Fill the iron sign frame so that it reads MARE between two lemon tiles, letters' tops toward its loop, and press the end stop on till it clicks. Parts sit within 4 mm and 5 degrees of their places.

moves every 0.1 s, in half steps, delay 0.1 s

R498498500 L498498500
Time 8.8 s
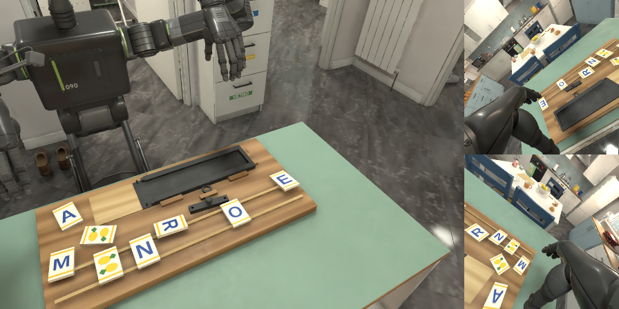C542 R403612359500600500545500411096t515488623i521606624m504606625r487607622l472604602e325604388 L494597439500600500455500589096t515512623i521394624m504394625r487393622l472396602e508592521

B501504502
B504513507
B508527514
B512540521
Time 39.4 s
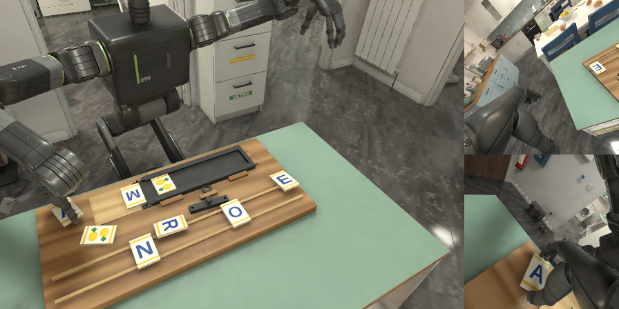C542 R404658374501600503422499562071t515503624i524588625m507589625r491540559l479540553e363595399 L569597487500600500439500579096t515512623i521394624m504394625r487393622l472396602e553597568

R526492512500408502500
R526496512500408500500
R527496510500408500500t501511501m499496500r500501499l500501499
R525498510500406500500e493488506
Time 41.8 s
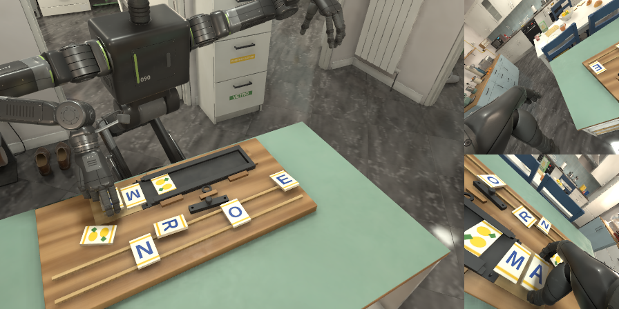C542 R427661382498600498546499411071t515503624i523588625m506589625r490543556l478542551e337607411 L569597487500600500439500579096t515512623i521394624m504394625r487393622l472396602e553597568

hold
hold
R498506500
R500512502
R510512508
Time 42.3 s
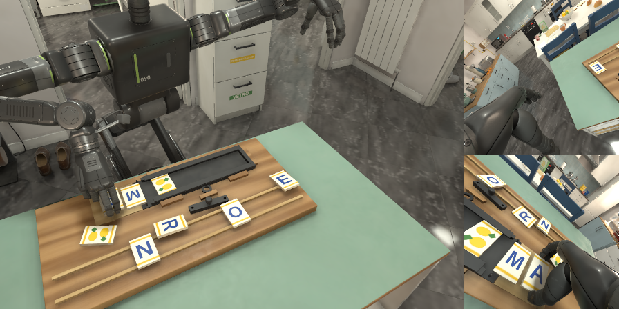C542 R427662382498600498546499411071t514503624i523588625m506589625r490543556l478542551e337607411 L569597487500600500439500579096t515512623i521394624m504394625r487393622l472396602e553597568

R524508513
R533502517t502511500
R536500520
R536498520
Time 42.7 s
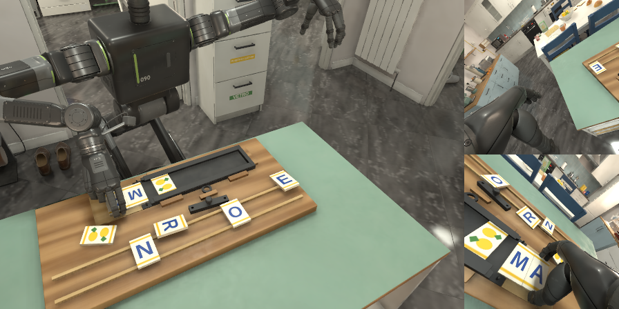C542 R431664385498600498546499411071t514503624i523588625m506589625r490543556l478542551e343604407 L569597487500600500439500579096t515512623i521394624m504394625r487393622l472396602e553597568

R536498520
R528498516
R522498513e526482488
hold
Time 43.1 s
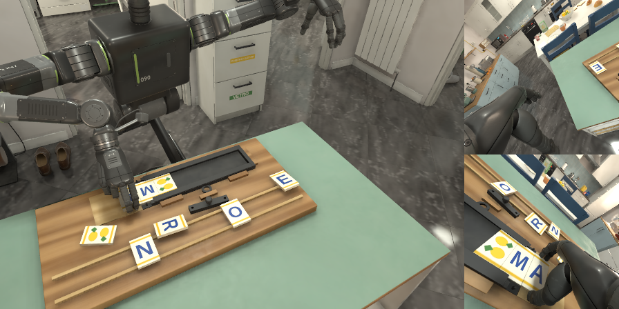C542 R438664388498600498546499411071t515503624i523589625m506589625r490543556l478542551e350601404 L569597487500600500439500579096t515512623i521394624m504394625r487393622l472396602e553597568

hold
hold
hold
hold
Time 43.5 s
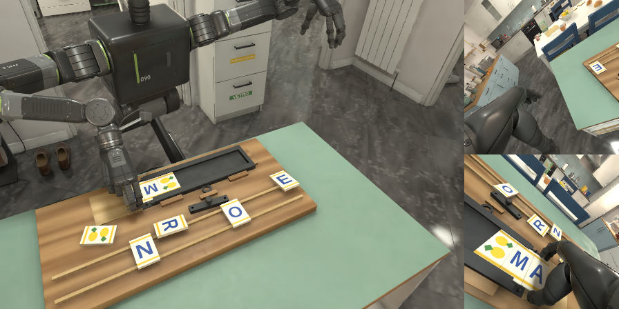C542 R439664389498600498546499411071t515503624i523589625m506589625r490543556l478542551e350601404 L569597487500600500439500579096t515512623i521394624m504394625r487393622l472396602e553597568

R500498500
R500498498
Rt500510500m501495499
hold
hold
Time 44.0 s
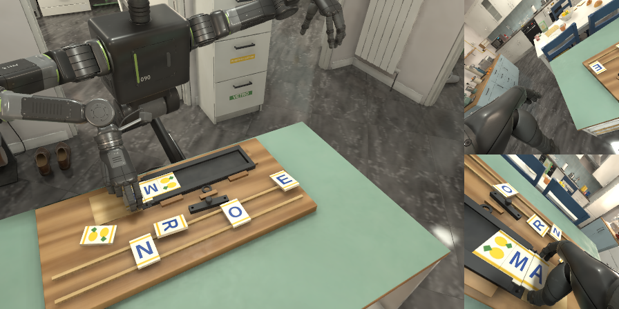C542 R439664388498600498546499411071t515503624i524588625m507589625r490543556l478542551e350601404 L569597487500600500439500579096t515512623i521394624m504394625r487393622l472396602e553597568

Rt500506500i500497500m500498500
R500498502t500501500i500501500m499500500
Rt500499500m499501500
Rt500499500i500502500m500502500
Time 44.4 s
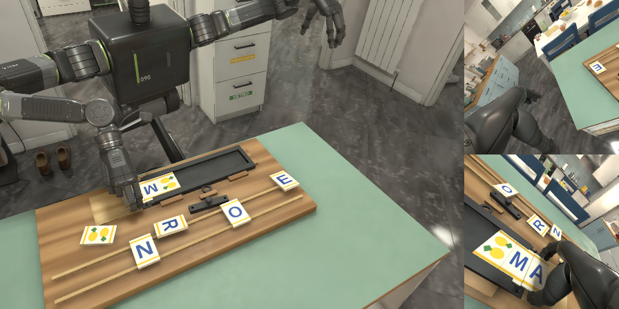C542 R439664388498600498546499411073t515502624i524590625m506590625r490543556l478542551e351600403 L569597487500600500439500579096t515512623i521394624m504394625r487393622l472396602e553597568

Rt500498500i500502500m500503500
Rt500497500i500503500m500503500
Rt500495500i500507500m500505500r500499502l500499501
Rt500497500i500505500r500498506l500498505
Rm500503500r500499505l500499504
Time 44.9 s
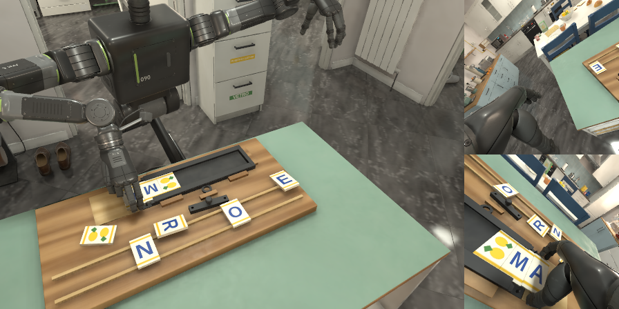C542 R439664388498600498546499411084t515497624i524596625m506595625r490542559l478540553e351600403 L569597487500600500439500579096t515512623i521394624m504394625r487393622l472396602e553597568

Rr500499503l500499503
Rr500500502l500500502
hold
R499492502r500500502l501500502
R499484502r500500502
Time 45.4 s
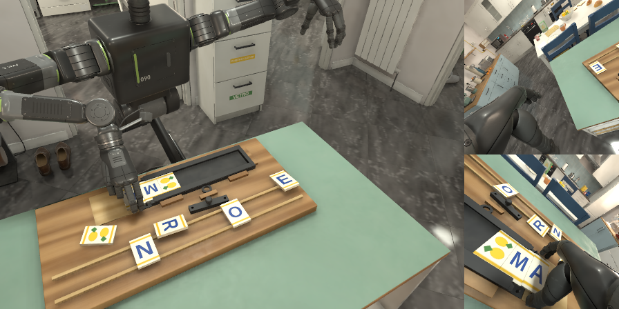C542 R439664388498600498546499411085t515497624i524596625m506596625r490541563l478540557e351600403 L569597487500600500439500579096t515512623i521394624m504394625r487393622l472396602e553597568

R503468497500510498500l500500502
R512454489501524496500r500500502
R526452479502546493500l500500501
R538464470504570491500r500499501e588454475
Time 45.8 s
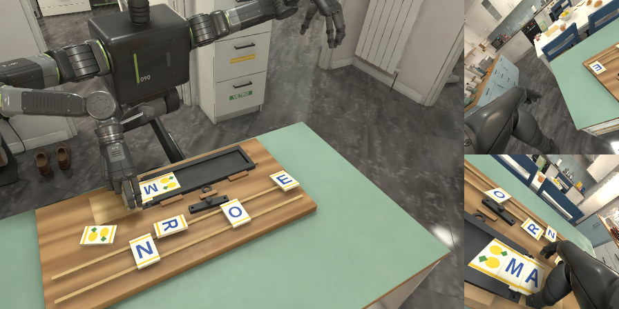C542 R441656387500600499533499405085t515497624i524596625m506596625r490541565l478540559e355597402 L569597487500600500439500579096t515512623i521394624m504394625r487393622l472396602e553597568

R547480464503586489500l501499501
R550490461501594487500
R548498462499594488500
R550498461497594486500
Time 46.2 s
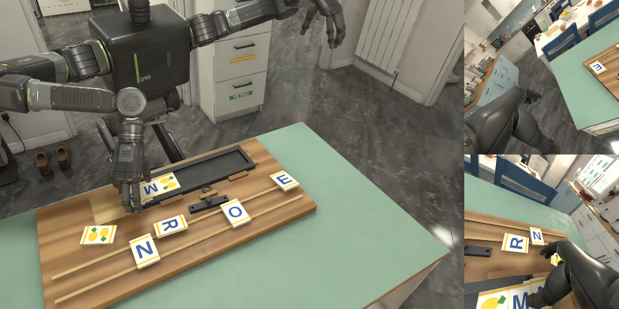C542 R451654379507600498473500404085t515497624i524596625m506596625r490540566l479539560e377591397 L569597487500600500439500579096t515512623i521394624m504394625r487393622l472396602e553597568

R549500464495594487500e618498494
R549500464491594490500e620500502
R544502469492586492500e611502508
R537504473492570494500e594498512
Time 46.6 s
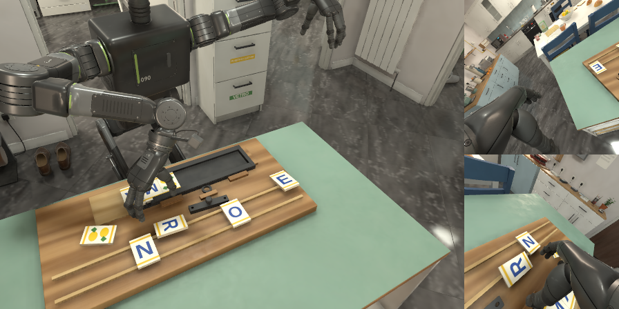C542 R461654372510599488422501437085t515497624i524596625m506596625r490540566l479539560e400591397 L569597487500600500439500579096t515512623i521394624m504394625r487393622l472396602e553597568

R526510481492550494500e569504512
R515510486495532495500e545508508
R508510492497520497500
R503508495498512499500
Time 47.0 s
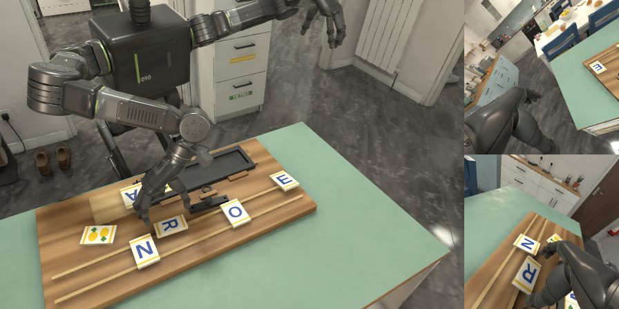C542 R466656368509598482408501460085t515497624i524596625m506596625r490540566l479539560e410592399 L569597487500600500439500579096t515512623i521394624m504394625r487393622l472396602e553597568

R501506498
R500502498500502500500
R498500500
hold
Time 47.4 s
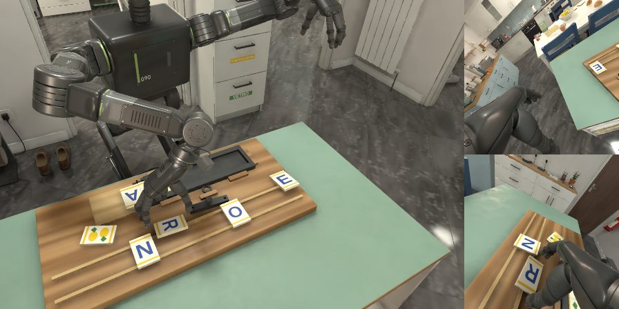C542 R466658368509598482407501463085t515497624i524596625m506596625r490540566l479539560e411593399 L569597487500600500439500579096t515512623i521394624m504394625r487393622l472396602e553597568

hold
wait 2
R496506501
R497516503
R495524503
